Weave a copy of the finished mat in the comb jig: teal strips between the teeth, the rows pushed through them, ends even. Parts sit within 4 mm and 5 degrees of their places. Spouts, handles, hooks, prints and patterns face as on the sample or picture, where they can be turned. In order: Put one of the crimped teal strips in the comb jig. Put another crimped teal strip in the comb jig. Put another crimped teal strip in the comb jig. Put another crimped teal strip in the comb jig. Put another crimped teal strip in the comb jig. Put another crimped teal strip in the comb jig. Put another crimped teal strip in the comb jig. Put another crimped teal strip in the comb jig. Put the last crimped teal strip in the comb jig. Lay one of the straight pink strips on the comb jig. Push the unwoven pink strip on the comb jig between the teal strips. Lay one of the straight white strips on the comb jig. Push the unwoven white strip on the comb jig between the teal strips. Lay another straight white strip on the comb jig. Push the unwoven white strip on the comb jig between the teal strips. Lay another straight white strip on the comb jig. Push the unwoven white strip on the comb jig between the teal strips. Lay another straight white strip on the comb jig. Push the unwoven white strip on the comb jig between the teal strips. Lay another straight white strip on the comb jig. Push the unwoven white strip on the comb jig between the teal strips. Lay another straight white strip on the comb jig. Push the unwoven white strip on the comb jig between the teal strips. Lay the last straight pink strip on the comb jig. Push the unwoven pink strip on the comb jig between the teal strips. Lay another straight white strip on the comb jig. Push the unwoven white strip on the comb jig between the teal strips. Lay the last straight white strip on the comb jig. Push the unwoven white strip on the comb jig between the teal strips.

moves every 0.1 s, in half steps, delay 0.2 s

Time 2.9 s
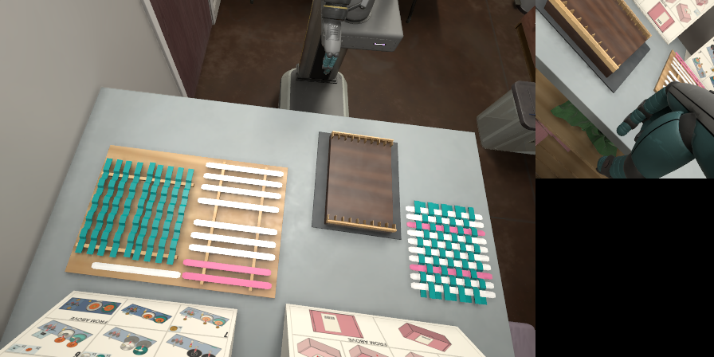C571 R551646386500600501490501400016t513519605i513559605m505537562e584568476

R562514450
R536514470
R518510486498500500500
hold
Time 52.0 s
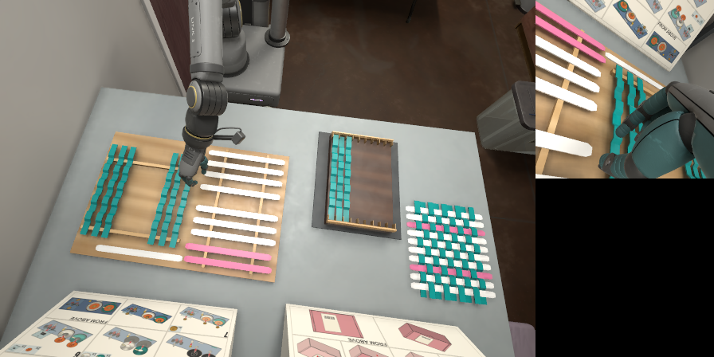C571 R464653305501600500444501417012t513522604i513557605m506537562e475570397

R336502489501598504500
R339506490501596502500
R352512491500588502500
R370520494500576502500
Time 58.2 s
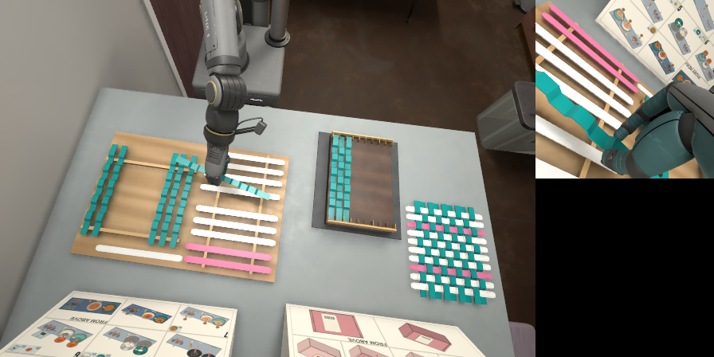C571 R478650304499600500464500407005t513526604i513552605m506537560e477569400

R660498503500406498500
R660500505500406498500
R662500504500406498500
R662500506501406496500
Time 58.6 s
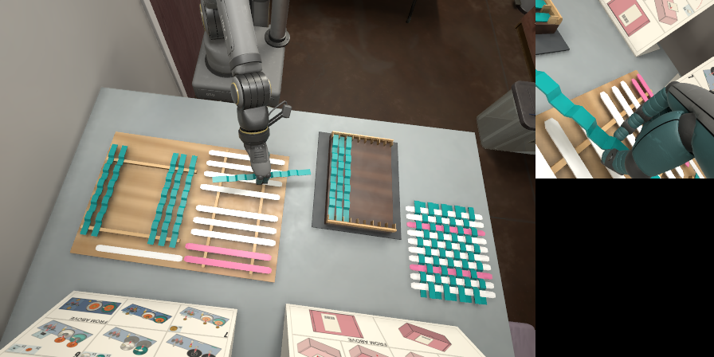C571 R503650305499600500514501401005t513526604i513552605m506537560e478570398

R662498506501406496500
R662498506501406496500
R662502506501404496500
R658508505501406496500
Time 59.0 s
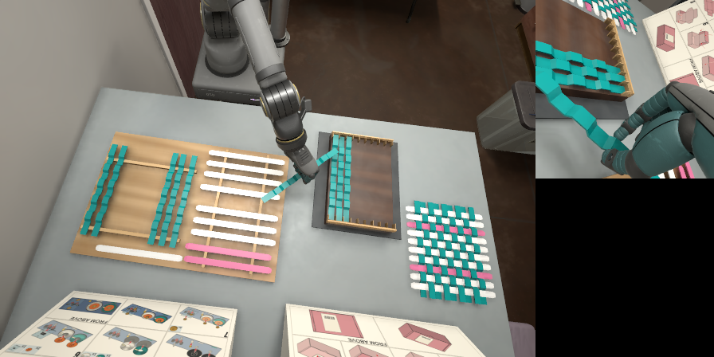C571 R528650307498600500560501420005t513526604i513552605m506537560e479573389

R644518503501416496500
R621526502501428496500
R586532503500448498500
R551534503500468498500
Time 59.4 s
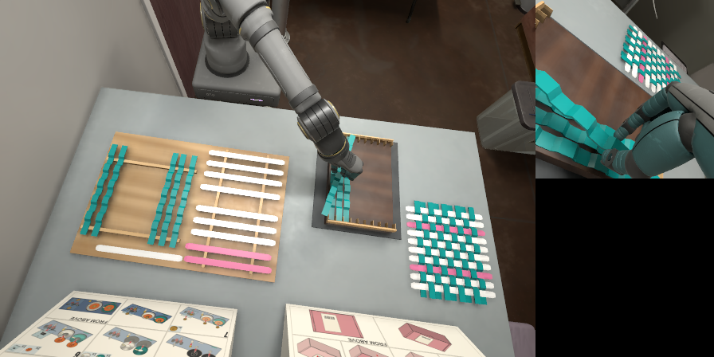C571 R556651308499600500594501465005t513526604i513552605m506537560e483584374

R524524502
hold
hold
hold
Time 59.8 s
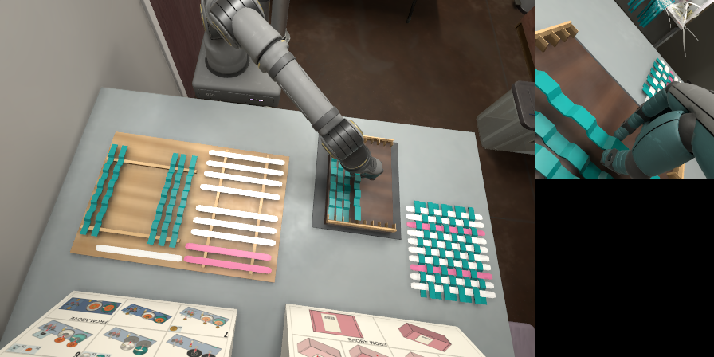C571 R567656309500600500599500487005t513526604i513552605m506537560e489594366

hold
R496506499
R494512499
R494520499
R496522499
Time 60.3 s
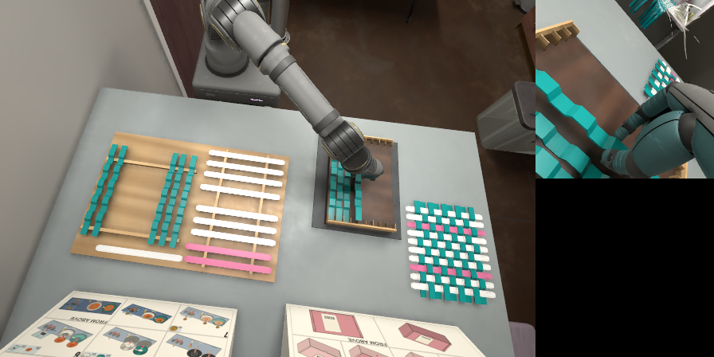C571 R567657309500600500599500487005t513526604i513552605m506537560e489594366

R498522500
R498520500
hold
hold
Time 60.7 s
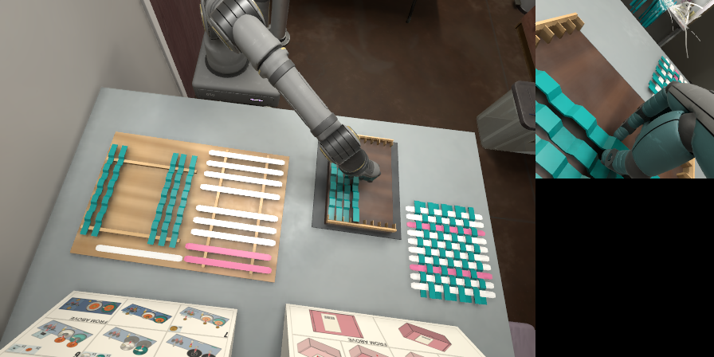C571 R567660308500600500599500487005t513526604i513552605m506537560e489595365

hold
R498500500
hold
hold
Rt500501500i500499500
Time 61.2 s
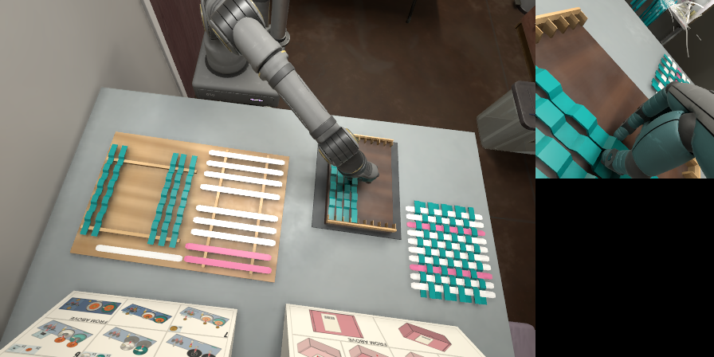C571 R567662308500600500599500487005t513526604i513552605m506537560e489596364

Rt501500500i500499500
Rt500499500i500501500
Rt500498500i500502500
Rt500497500i500503500
hold
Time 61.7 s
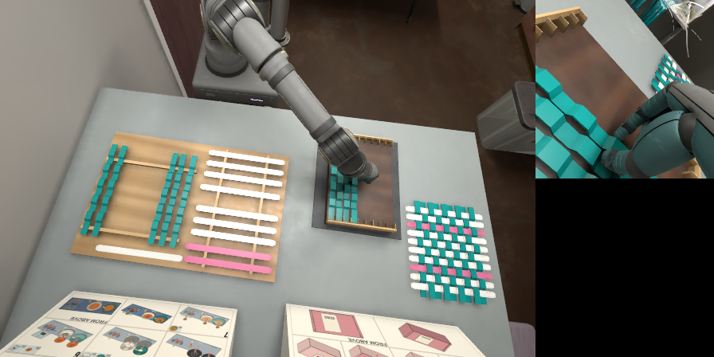C571 R567662308500600500599500487006t513526604i513552606m506537560e489596364

hold
hold
R498492501
R498482501
R490470499i500501500m500500501
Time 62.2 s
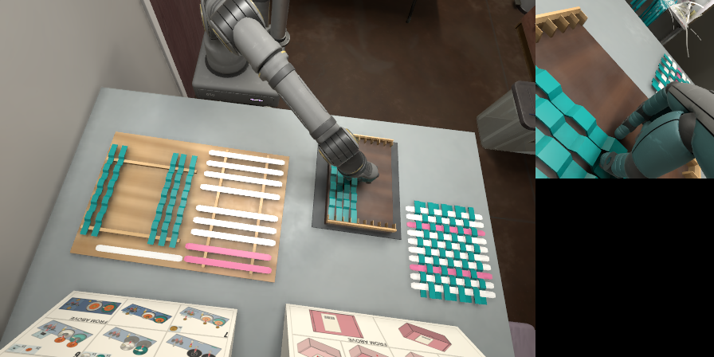C571 R567662308500600500599500487010t512523604i513555606m506537560e489596364

R478460498
R452456496m500500502
R417460494
R383470491
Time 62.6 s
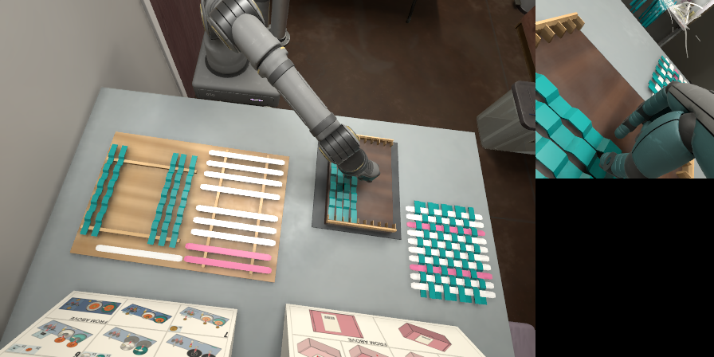C571 R566659308500600500599500487010t512523604i513555606m506537561e488594365

R355480488
R340488488
R332494487
R330498488500500500500e415480528
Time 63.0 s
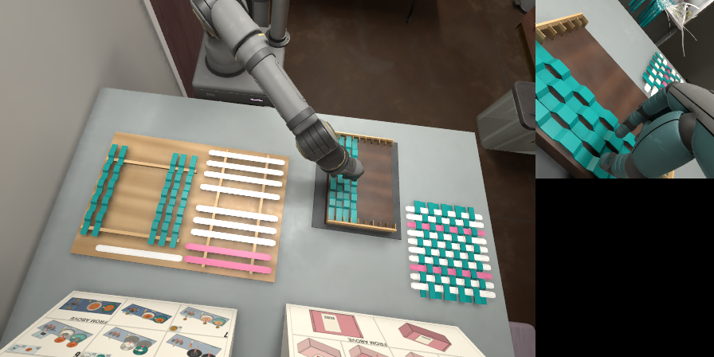C571 R551654307500600500599500487011t512523604i513556606m506537562e479589368

R330500488e419488527
R330498488
R330498488
R330500486502502500500
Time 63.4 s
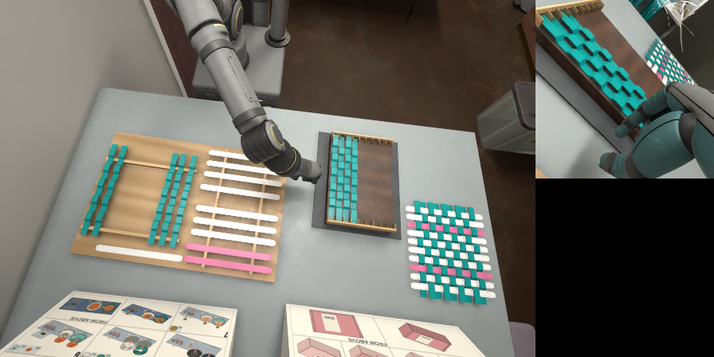C571 R529653305500600500599500487011t512523604i513556606m506537562e466585372

R330500486
R332500487
R332500488
R330500488
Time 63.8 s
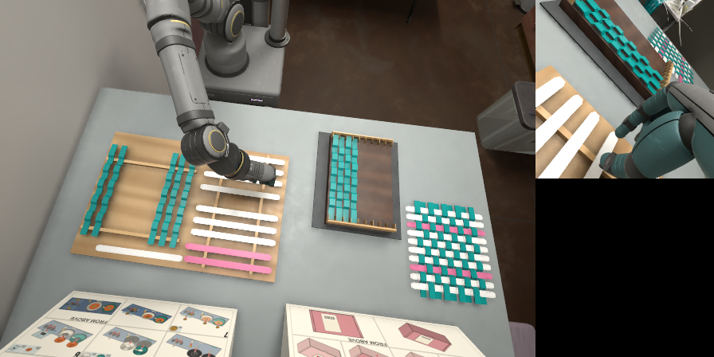C571 R499653302500600500599500487011t512523604i513556606m506537562e455585376

R330500488
R330502486
R332506487
R344512489
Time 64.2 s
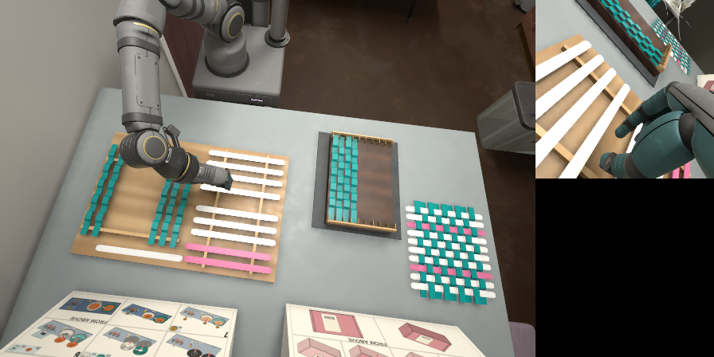C571 R473653300500600500599500486011t512523604i513556606m506537562e447588376

R362520492
R392526493
R429528495
R462524497
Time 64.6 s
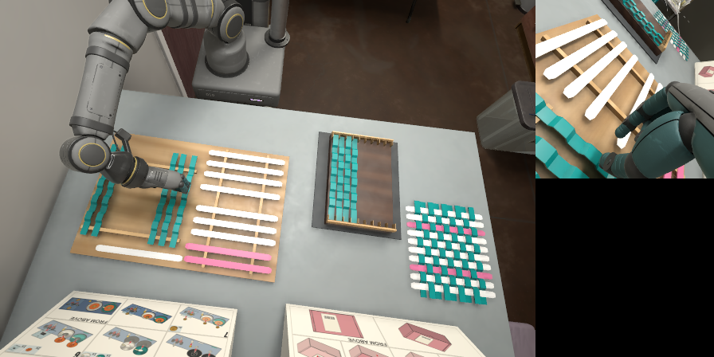C571 R451654298501600500599499486011t512523604i513556606m506537562e440597373

R482516498
hold
R498502500
hold
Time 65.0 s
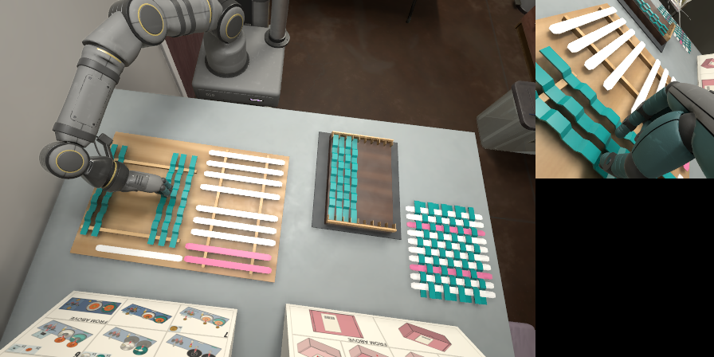C571 R440658297500600500599500486011t512523604i513556606m506537562e437603371

hold
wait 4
R498508500
R496516501500502500500
R493528502
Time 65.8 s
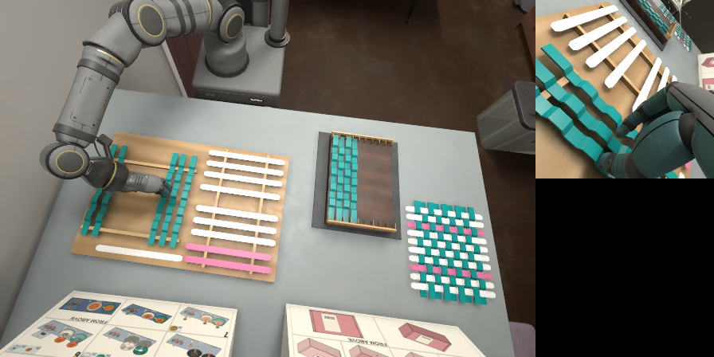C571 R439659297500600500599500486011t512523604i513556606m506537562e437603371

R491532502
R491528502
R492520500
R491510502498500500500
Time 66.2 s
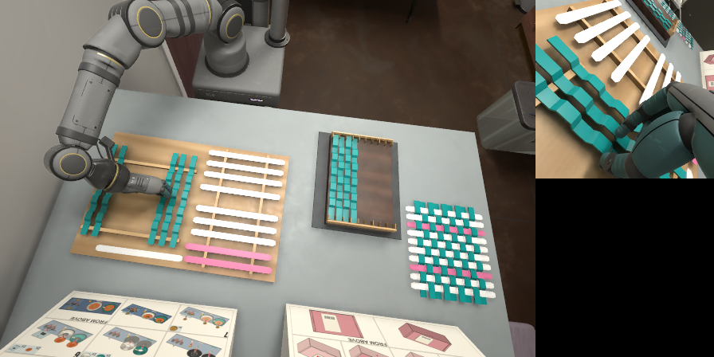C571 R438663297500600500599500485011t512523604i513556606m506537562e436604371

R491504502
R494504500
R500504500
hold
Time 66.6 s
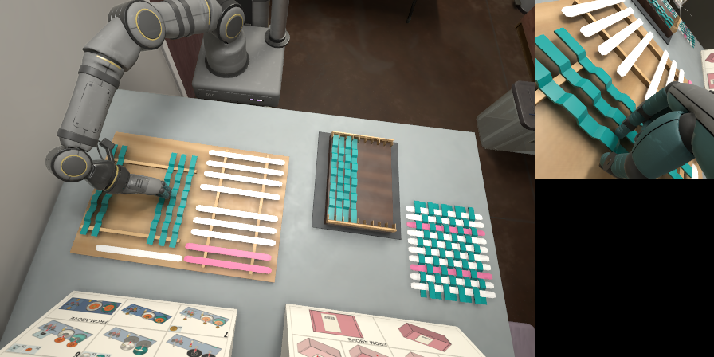C571 R437664297500600500599500485011t512523604i513556606m506537562e436605371

R504502499
hold
hold
Rt500505500i500494500
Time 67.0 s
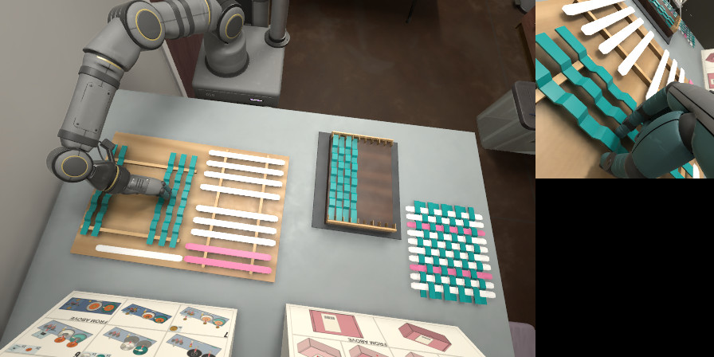C571 R437665297500600500599500485011t512523604i513556606m506537562e436605371

hold
Ri500494500
Rt500502500i500495500
Ri500497499
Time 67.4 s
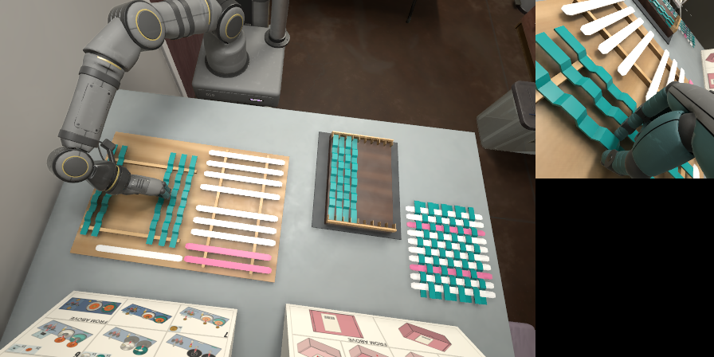C571 R437665297500600500599500485006t513526604i513552606m506537562e436605371

Rm500500499
R500496500m500500498
R500490500
R500480500
R500470500
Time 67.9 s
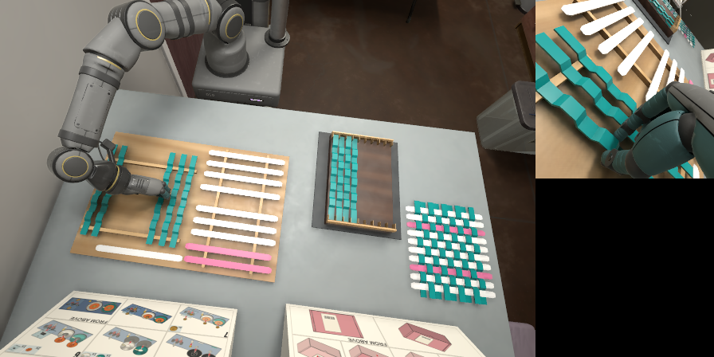C571 R437665297500600500599500485006t512526605i513551606m506537561e436605371

R500464500
R500466500
R500472500
hold
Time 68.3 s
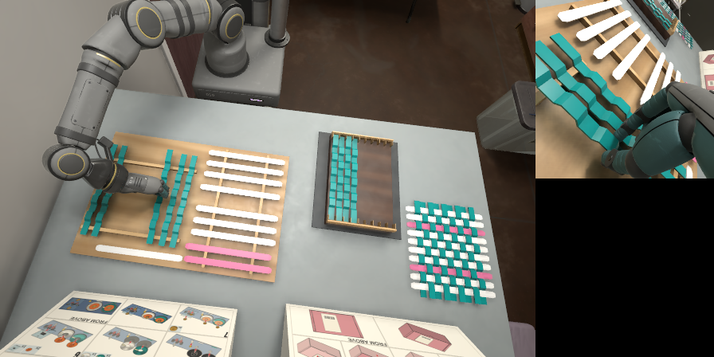C571 R437662297500600500599500485006t512526605i513551606m506537560e436604371

hold
hold
hold
R502488500
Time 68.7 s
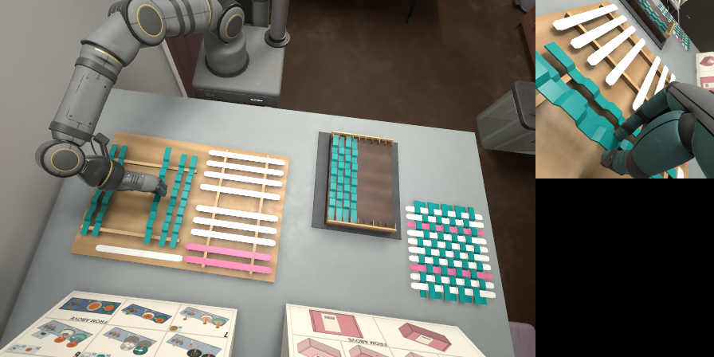C571 R437658297500600499599500485006t512526605i513551606m506537560e437603371

R510478502
R534464502
R565458506
R603460507
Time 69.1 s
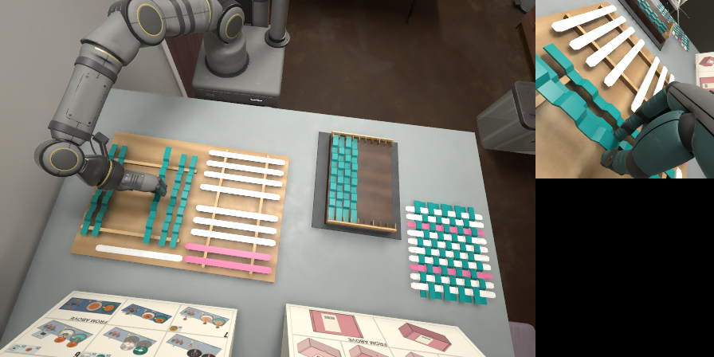C571 R438657297500600499599500485006t512526605i513551606m506537560e437603371

R635468511
R655480514
R665490517
R667496517500502500500
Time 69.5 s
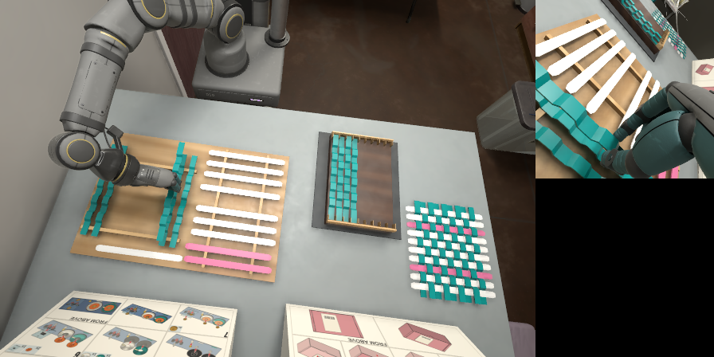C571 R448652298500600499599500485006t512526605i513551606m506537560e441594375

R669498516
R669498516
R669500516
R669500516
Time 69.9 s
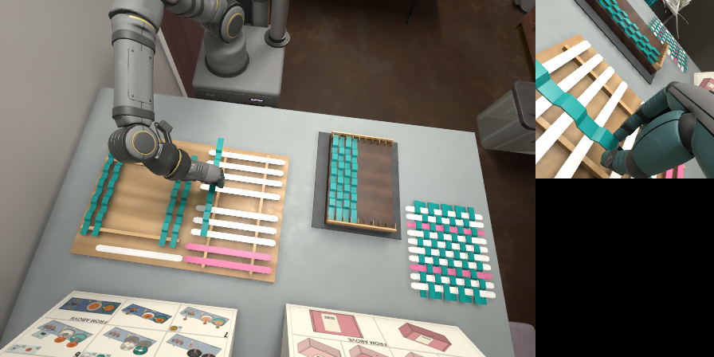C571 R476650301500600499599500485006t512526605i513551606m506537560e449586378

R669498516
R669498516
R670498514
R670500514
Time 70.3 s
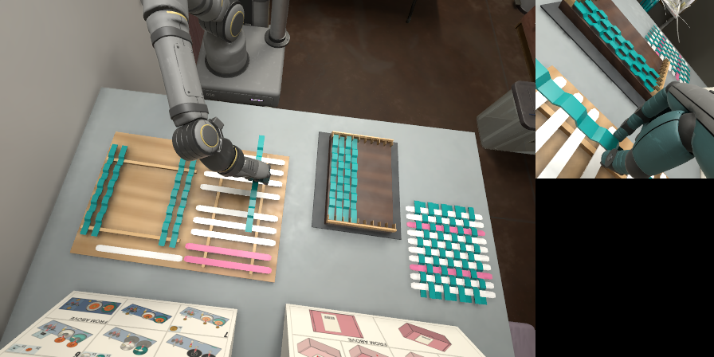C571 R503650303500600500599500485006t512526605i513551606m506537560e457583377

R670500514
R669498516500502500500
R669500516
R669502516
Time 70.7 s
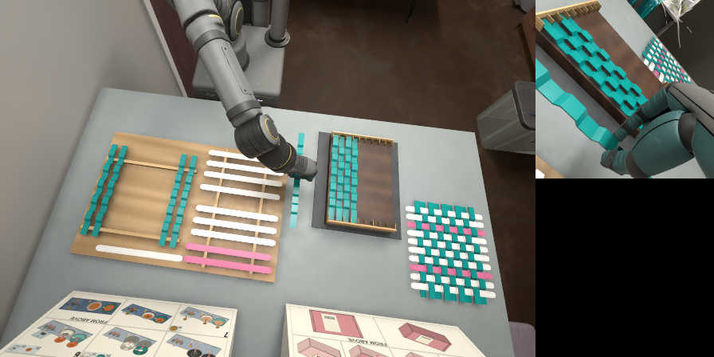C571 R529650306500600500599500485006t512526605i513551606m506537560e467584374

R663510514500500498500
R647518514
R623528512
R584532509
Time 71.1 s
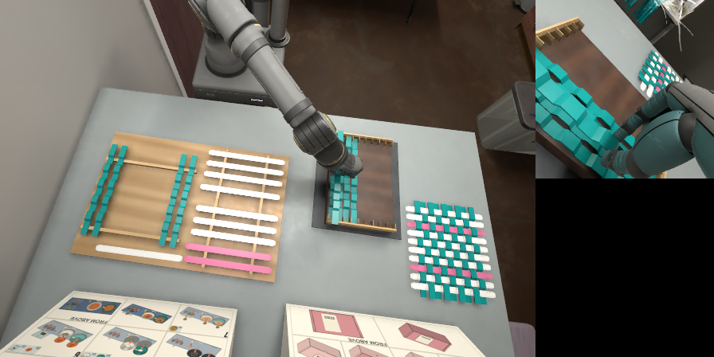C571 R555650308499600500599501484006t512526605i513551606m506537560e481588369

R550532504
R522522502
R508512502
hold
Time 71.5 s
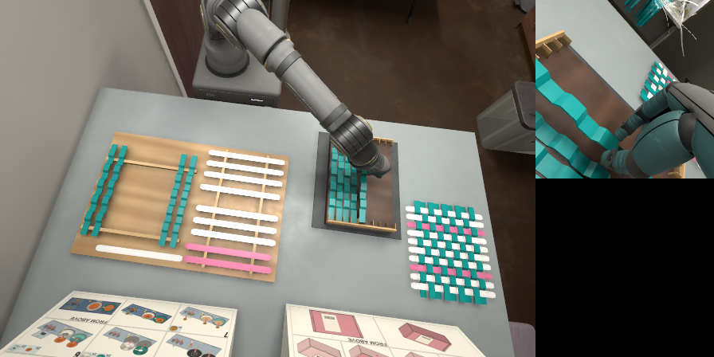C571 R572655310500600501599500484006t512526605i513551606m506537560e491595366

hold
hold
hold
hold
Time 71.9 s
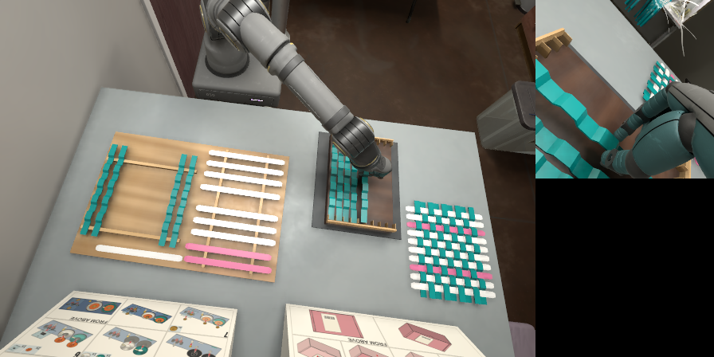C571 R573657310500600500599500484006t512526605i513551606m506537560e492596366

hold
R496498499
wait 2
R494504499
R492510498498502500500
R492516498
R494520499
R496520499
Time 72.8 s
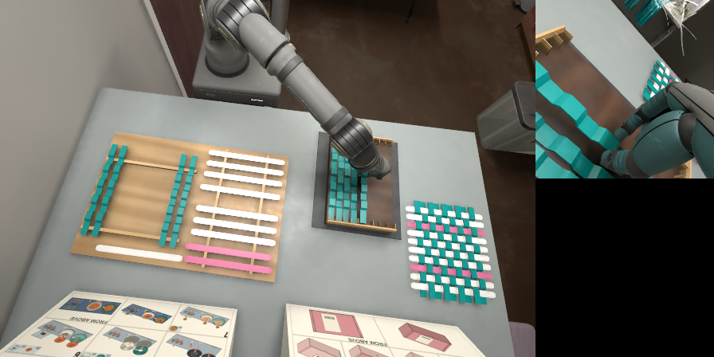C571 R572658310500600500599500484006t512526605i513551606m506537560e492596366

R498520501
R498514501
hold
hold
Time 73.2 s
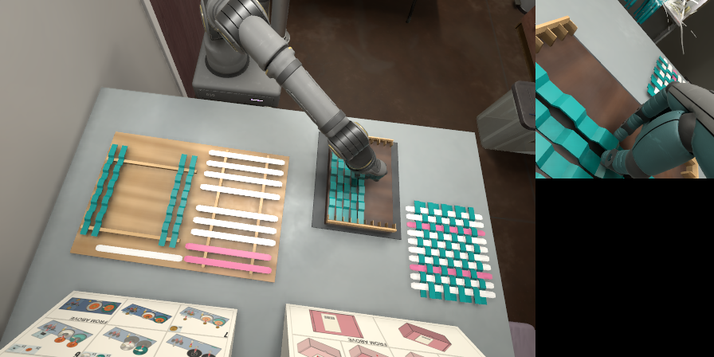C571 R572661310500600500599500483006t512526605i513551606m506537560e491596365

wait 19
R500502500
R500506500500502500500
hold
hold
hold
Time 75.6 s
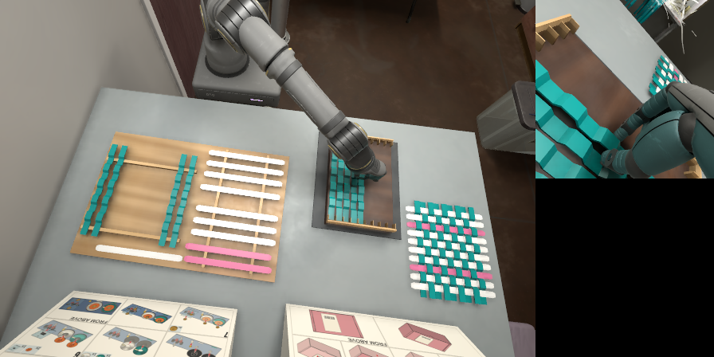C571 R572662310500600500599500483006t513526605i513551606m506537560e491596365

R499502498
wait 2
Ri500499499
Rt500501500i500499500
Rt500499500i500501500
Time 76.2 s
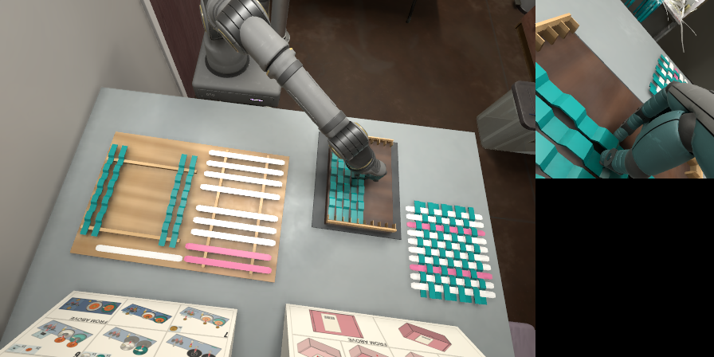C571 R572662310500600500598500482006t513525605i513551606m506537560e492596365

Ri500501500
Rt500498500i500502500
Rt500497500i500503500
Rt500495500i500504500
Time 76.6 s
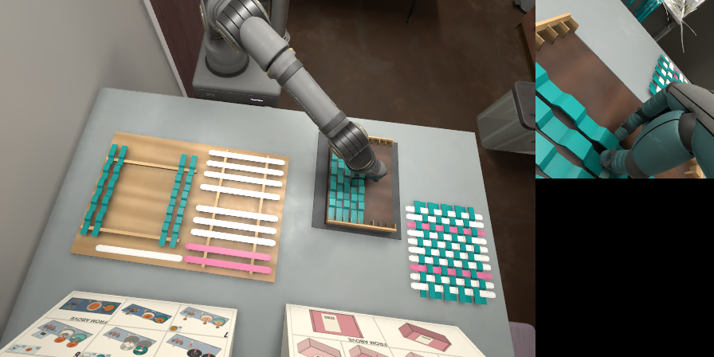C571 R572662310500600500598500482007t514525605i513552605m506537560e492596365

Rt499495500
Rt499494500
hold
R496500499t499495500
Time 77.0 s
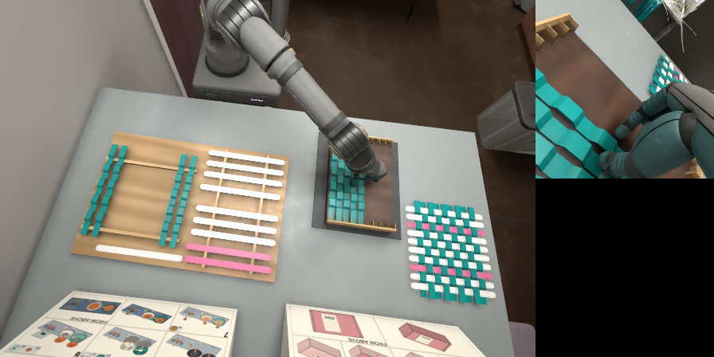C571 R572662310500600500598500482010t514523604i513555605m506537560e492596365

R496488499t499496501
R494476499500502500500
R480460499500510500500
R459452498500520500500t500503500m500500501
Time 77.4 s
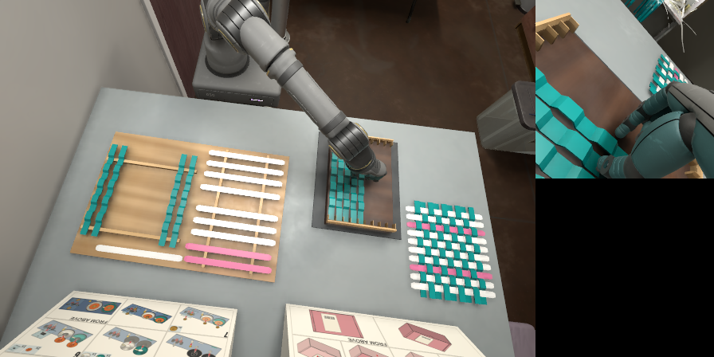C571 R572662310500600500598500482016t513518605i513556605m506537560e492596365

R418454498500542500500t500505500
R379464496500562500500m500500502
R347476494500578500500
R328486494500588500500
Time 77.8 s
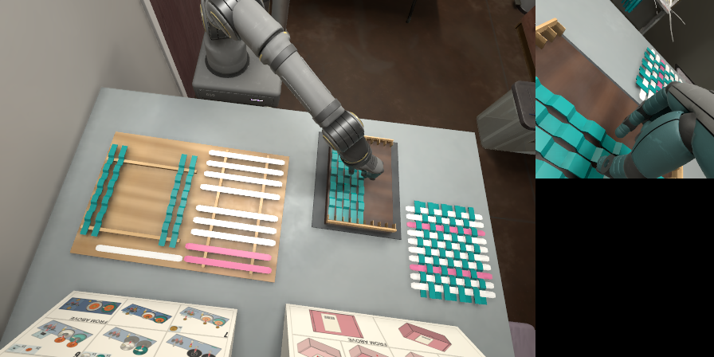C571 R565655309500600499595500470014t513520605i513556605m506537561e489591369

R320492494500594500500
R316496493500596500500
R316498495500596500500
R316498495502596500500
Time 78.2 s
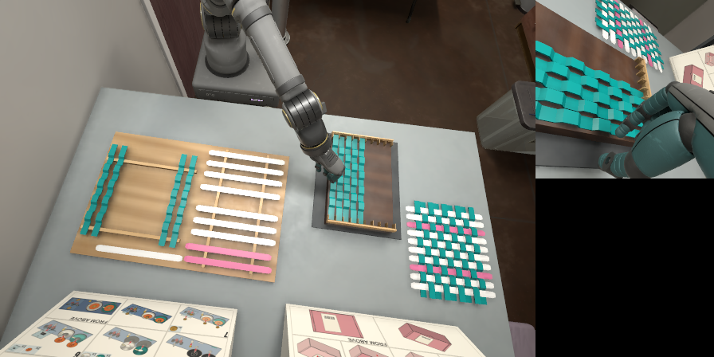C571 R540653308500600499572500430012t513522605i513556605m506537562e480577383

R318498493502596500500
R316498493500596500500
R316498493500596500500
R316500493500596502500
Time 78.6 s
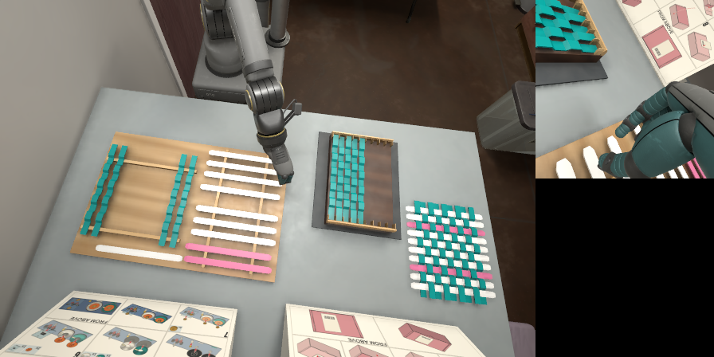C571 R512653307500600500528500404012t513522605i513556605m506537562e478571396

R316500493501598502500
R317500491501598502500
R317498491501598502500
R317498491501596504500
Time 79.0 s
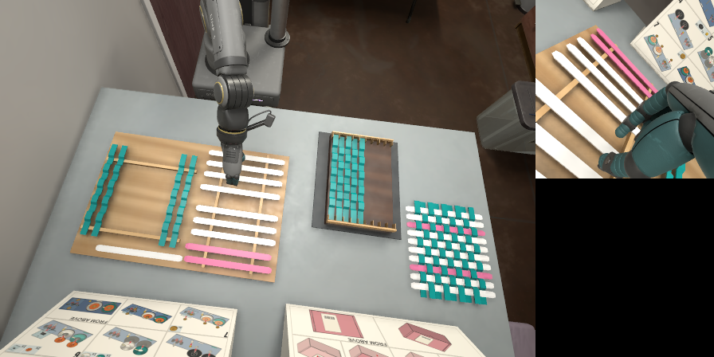C571 R487653306501600500484500401012t513522605i513556605m506537562e477570401

R317498491501596504500
R315500490501596504500
R314500492500598502500
R316500493500598502500
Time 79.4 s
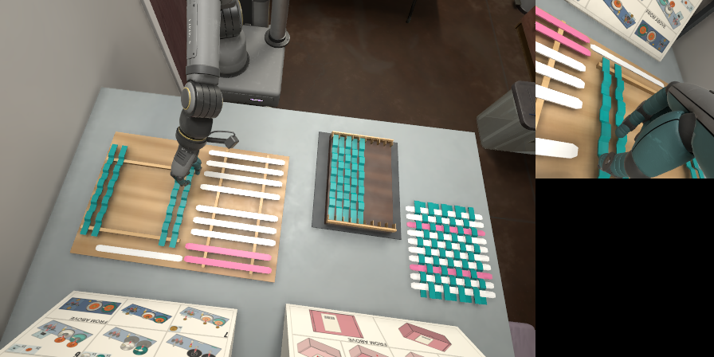C571 R456653304501600500432501426012t513522605i513556605m506537562e476571396

R316502493500596502500
R321506492501594502500
R337514492501586502500
R359522493501574502500
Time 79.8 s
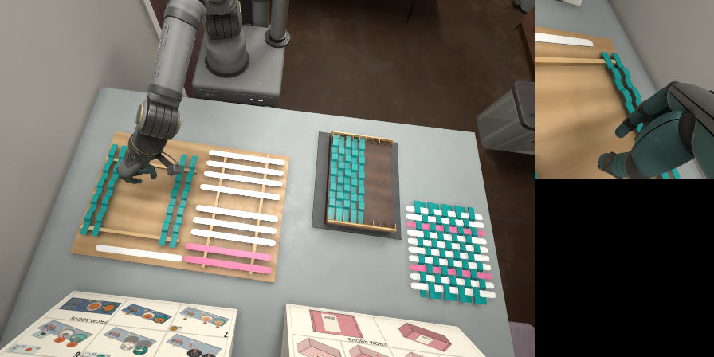C571 R428653303501600500405501470012t513522605i513556605m506537562e475576384

R400528497500552502500
R435530498500534502500
R467522500
hold
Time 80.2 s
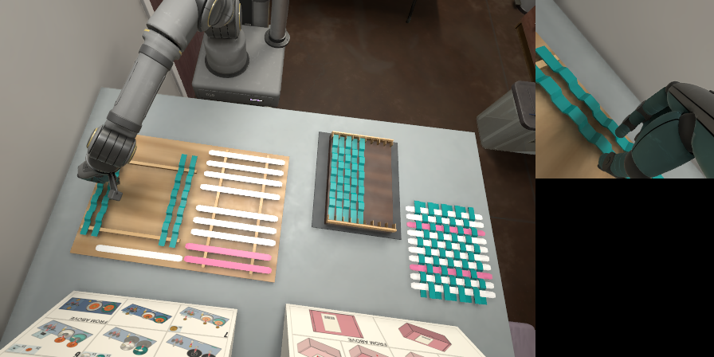C571 R408656301501600501400501506012t513522605i513556605m506537562e469587370

hold
hold
hold
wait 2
R502500500
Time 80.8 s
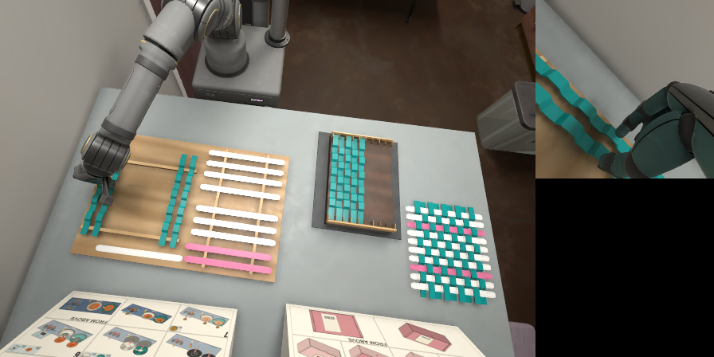C571 R404658301500600500401500513012t513522605i513556605m506537562e467591367

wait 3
R500508500
R500518500
R500530500
R500534498500502500500
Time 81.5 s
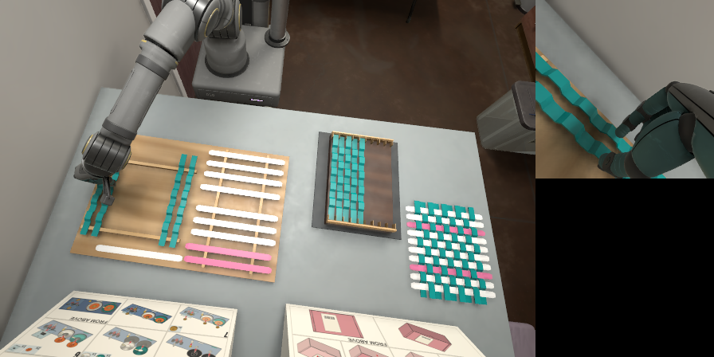C571 R404659301500600500401500513012t513522605i513556605m506537562e467590367

R502530499
R502522499
R506512500
R506506500
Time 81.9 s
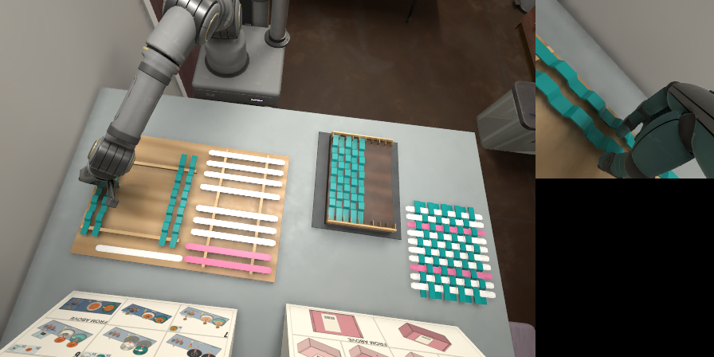C571 R404663301500600500401500514012t513522605i513556605m506537562e467592365

hold
R500502500
hold
R496502501t500505500i500497500m499500500
